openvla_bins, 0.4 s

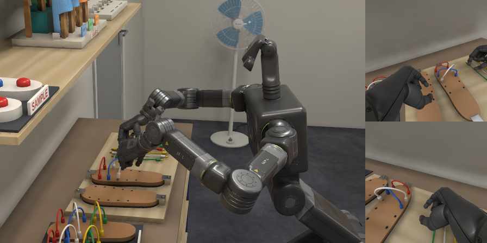R -207 102 1971, -7 99 -11, -99 -6 9, 10, tips 15 29 124, 15 65 126, 6 43 74, -10 40 66, -21 39 59. L -166 135 1710, 1 65 76, 100 7 -7, 10, tips 15 -29 124, 15 -64 125, 7 -43 74, -10 -40 66, -21 -39 59. Base. Camera 911, 3 -93 -37

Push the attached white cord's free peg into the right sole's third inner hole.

128 128 128 128 128 128 27 128 128 128 128 128 128 128 128 128 128 128 128 128 128 128 104 127 170 116 102 141 27 128 128 128 128 128 128 128 128 128 128 128 128 128 128 128 128 128 128
